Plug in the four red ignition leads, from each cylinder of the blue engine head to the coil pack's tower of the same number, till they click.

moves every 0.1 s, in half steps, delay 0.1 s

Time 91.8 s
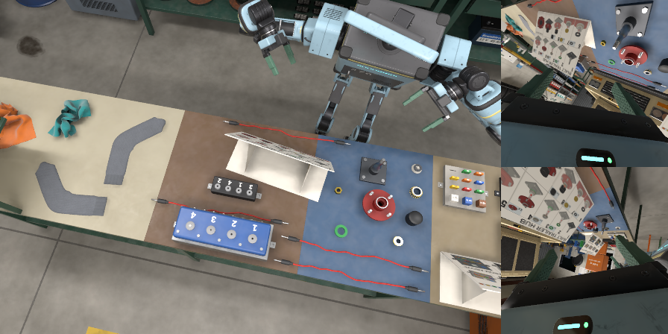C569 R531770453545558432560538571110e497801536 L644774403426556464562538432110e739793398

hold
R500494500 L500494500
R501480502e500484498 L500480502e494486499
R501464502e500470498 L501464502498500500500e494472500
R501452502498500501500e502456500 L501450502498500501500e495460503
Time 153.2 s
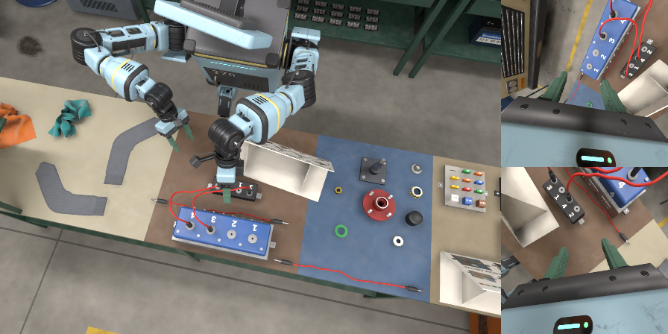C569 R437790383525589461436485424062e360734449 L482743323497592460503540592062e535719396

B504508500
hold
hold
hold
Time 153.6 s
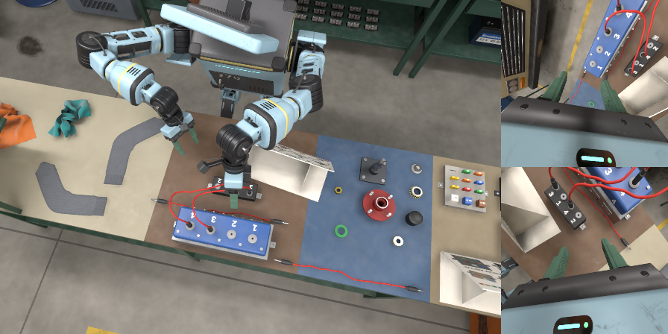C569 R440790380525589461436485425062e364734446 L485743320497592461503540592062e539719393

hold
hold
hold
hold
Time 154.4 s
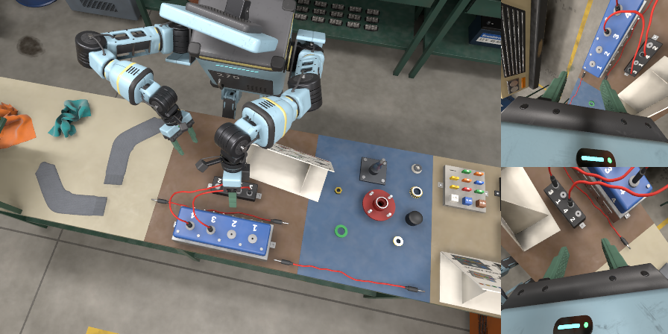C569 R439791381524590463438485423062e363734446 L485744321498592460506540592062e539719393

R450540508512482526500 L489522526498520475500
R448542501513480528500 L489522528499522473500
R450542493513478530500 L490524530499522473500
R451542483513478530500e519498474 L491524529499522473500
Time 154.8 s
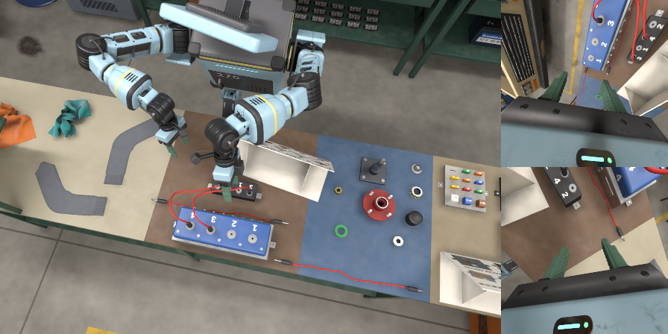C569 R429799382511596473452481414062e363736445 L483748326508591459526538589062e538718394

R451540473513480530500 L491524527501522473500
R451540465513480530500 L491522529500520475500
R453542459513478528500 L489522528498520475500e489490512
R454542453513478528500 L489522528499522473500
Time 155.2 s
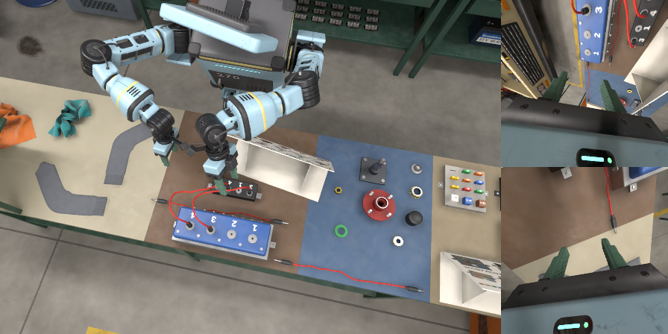C569 R418808377493598483471482406062e368737438 L481753333519588456547531583062e536717395

R453540449511480530500 L489522528499522473500
R454540445511480530500 L489522526499522473500
R457542441511478530500e548518450 L489522526501522473500
R463550437513478530500e560526443 L491520527501522473500
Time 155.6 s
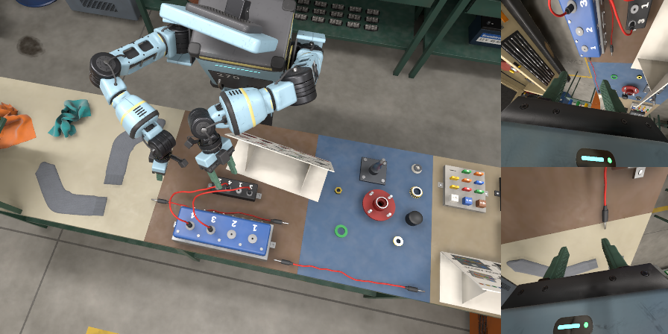C569 R408817366474596490490487401062e376741428 L478758339529582451566520573062e533716397

R469554434511480528500 L492518525498520475500
R481556437510482525500e554560450 L491516520498518477500
R492552444507484520500e550564457 L492514516499516479500
R503544457505490514500 L495510513500514485500
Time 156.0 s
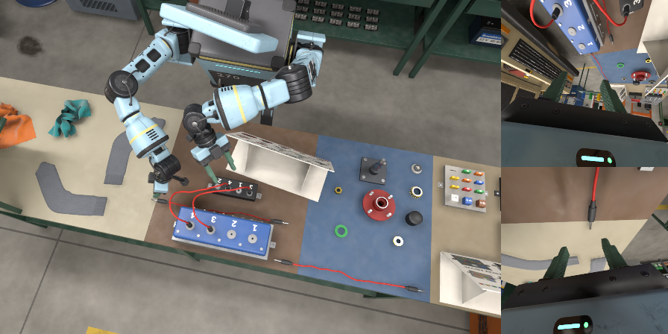C569 R401828352456590494507497400062e388750416 L476762344536575445579507561062e529715399

R507532471502494507500 L498506508501510490500
R508516486499498504500
R503506497
hold
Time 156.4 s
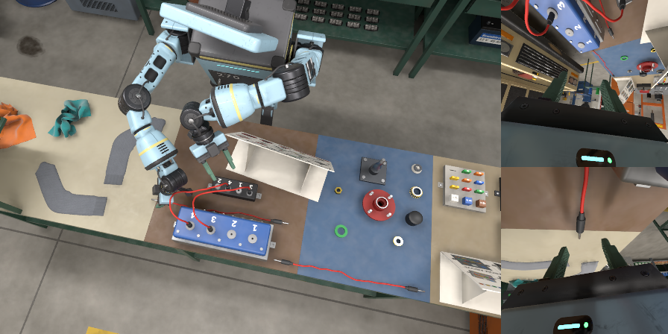C569 R402836345450587494513501401062e396758411 L475764346538572442583500555062e528715399

hold
R500516500500498500478
R502534499 L500500500
R502546500
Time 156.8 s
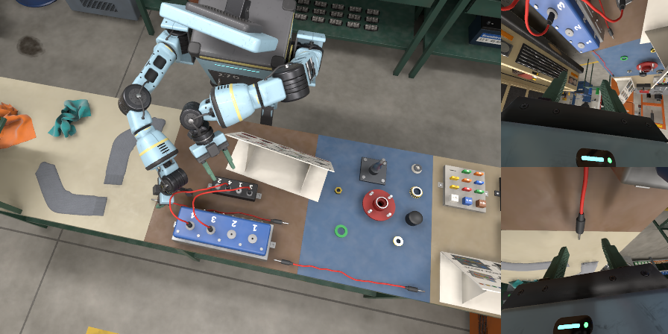C569 R402837345450587494513500401056e396758411 L475764346538572442583500555062e528715399

R502546500
R502540500498500500500
R502530500
R500518500e498518501
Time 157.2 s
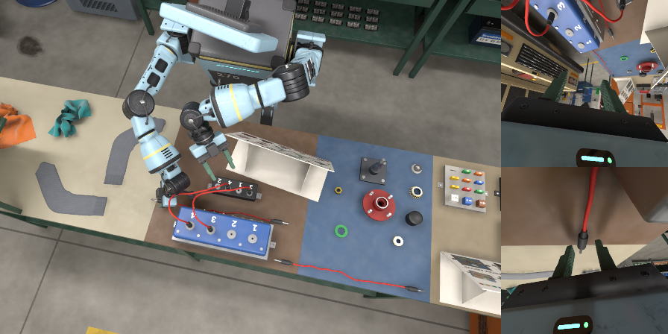C569 R403846345450587493513500401040e398765410 L475764346538572442583500555062e528715399

R500510500e496518501
R498504500
hold
hold
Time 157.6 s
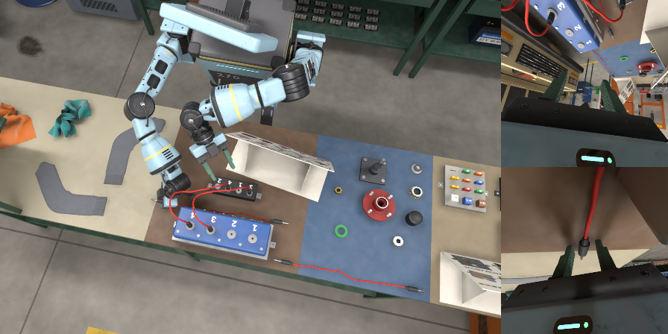C569 R402849345450587493513500401040e397768410 L475764346538572442583500555062e528715399

R500500500500500500460
R500500500
hold
hold
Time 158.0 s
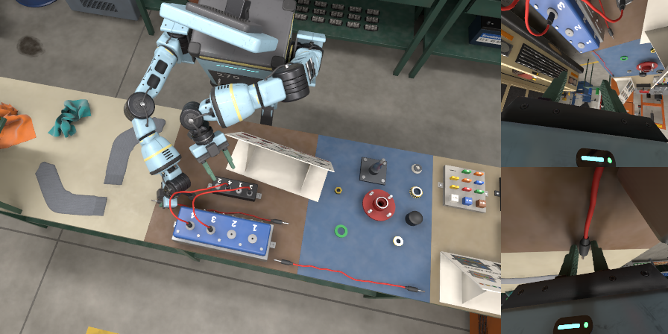C569 R402849345450587493513500401018e397768410 L475764346538572442583500555062e528715399

hold
hold
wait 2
R488478507500504498500
R473452516500506498500
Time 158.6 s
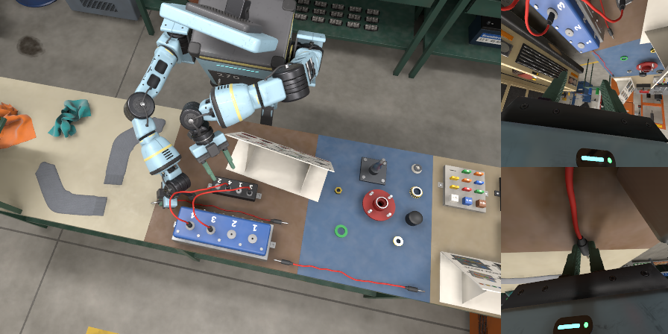C569 R402849345451587493513500401016e397768410 L475764346538572442583500555062e528715399

R463428524500510500500
R459414531502512500500
R457406530502514500500e459440531
R460408529502514500500e465442530
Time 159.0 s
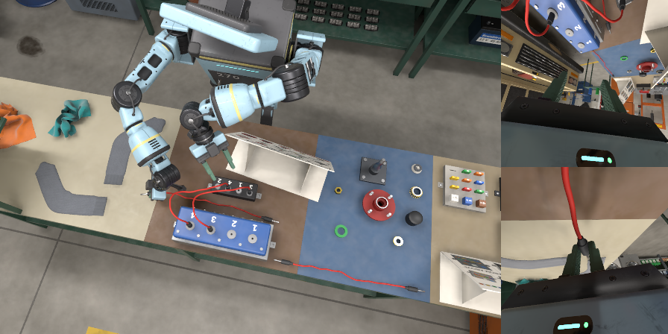C569 R394832351451587497506500400016e388759415 L475764346538572442583500555062e528715399

R467422525502512500500e473456526
R477442519502510500500e480470522
R487464509e494480509
hold
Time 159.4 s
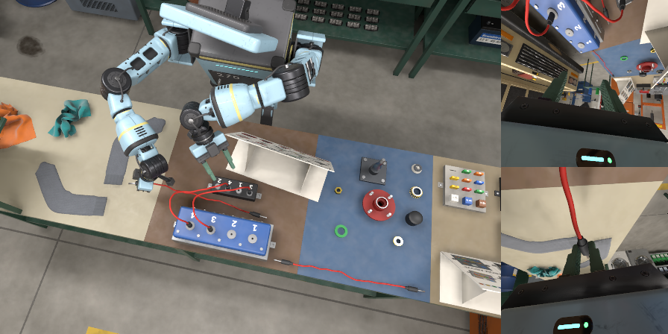C569 R388817355450587501497500400016e382748420 L475764346538572442583500555062e528715399

hold
hold
R498500500
hold
hold
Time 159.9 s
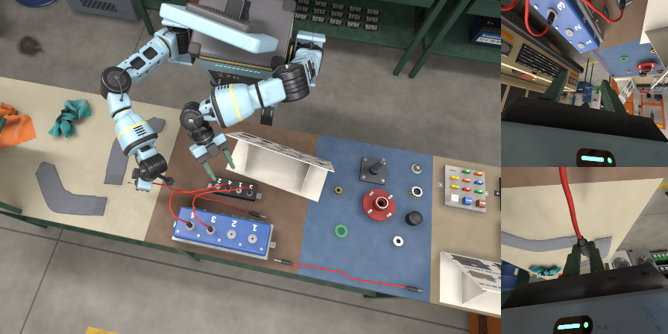C569 R388816356450587502497501400016e382748421 L475764346538572442583500555062e528715399

hold
hold
B499498500
B497495500
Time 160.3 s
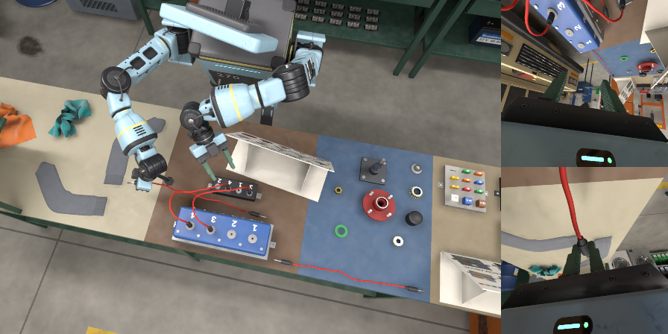C569 R388816356450587502497501400016e382748421 L475764346538572442583500555062e528715399

B495490500
B493486500
B490481500
B488477500
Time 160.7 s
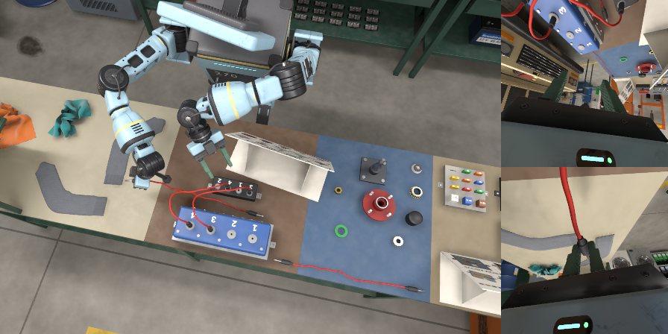C569 R384816358450587502497501400016e378748423 L472764348538572442583500555062e524715402

B486474500
B485471500
B483469501
B482466501
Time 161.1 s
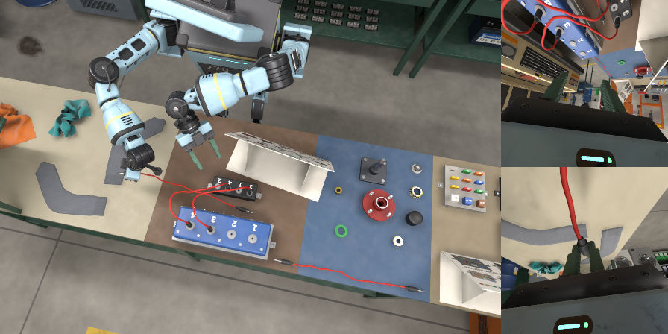C569 R375816366450587502497501400016e369748432 L462764357538572442583500555062e515715410

B481465500
B481464500
B481463500
B481463500
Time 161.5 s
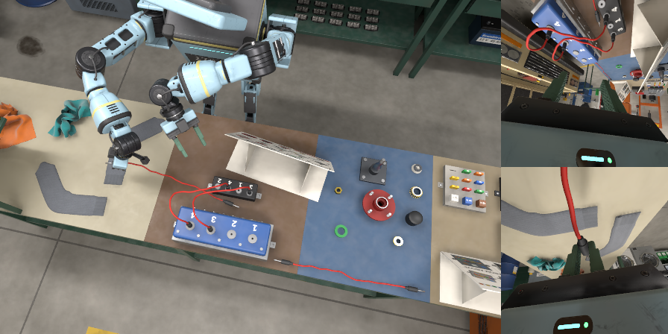C569 R361816378450587502497500400016e355748443 L449764368538572442583500555062e501715421

B481464500
B481465500
B482467500
B484469500
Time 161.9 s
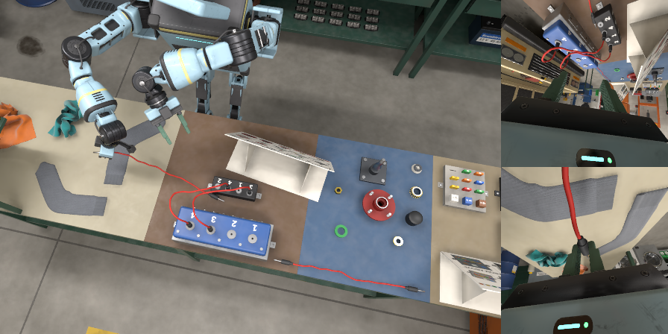C569 R347816389450587502498500400016e341748454 L435764380538572442583500555062e488715433

B486472500
B487476501
B489480501
B491484500
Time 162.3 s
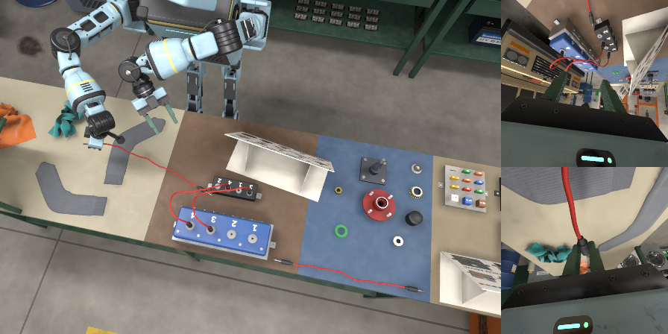C569 R336816398450587502498500400016e331748463 L424764389538572442583500556062e477715442

B493488500
B496492500
hold
hold
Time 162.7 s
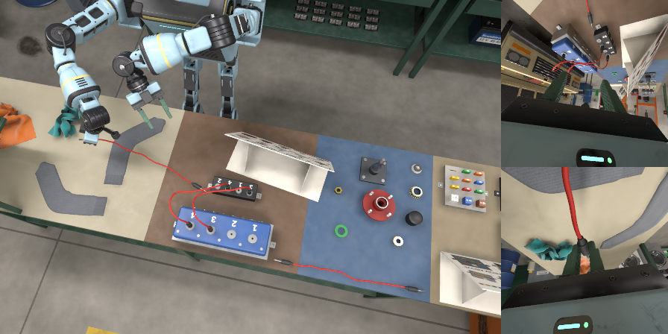C569 R332816402450587501498500400016e326748467 L419764393539572442583500556062e472715446

hold
hold
hold
hold
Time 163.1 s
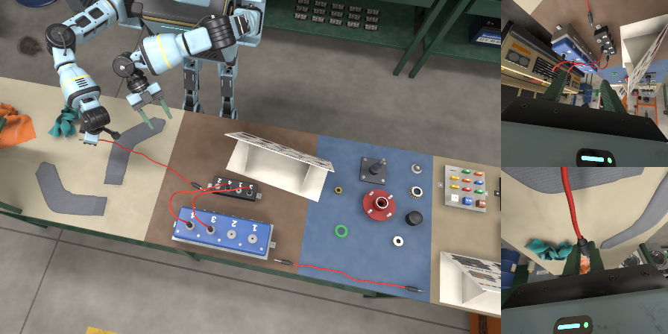C569 R332816402450587502498501400016e326748467 L420764393538572443583500556062e472715446

hold
hold
hold
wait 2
L507520487
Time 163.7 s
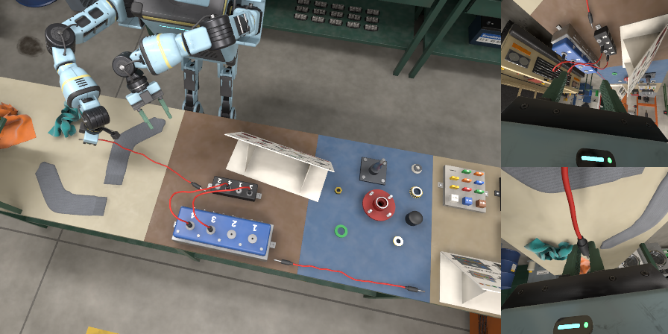C569 R332816402450587502498501400016e326748467 L419764393538572442583500556062e472715446

L515542475
L522564462500498500500
L526572457
L526580455500498500500e509536473
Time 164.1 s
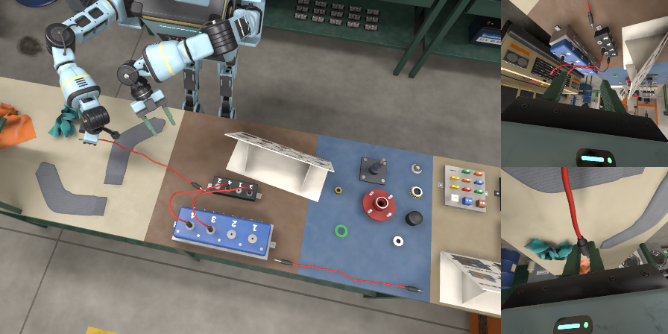C569 R332816402450587502498500400016e326748467 L422772388539572443583500556062e473719443

L526578457e508534477
L525580459e506540475
L525580459500498500500e503546474
L525580459e502546476
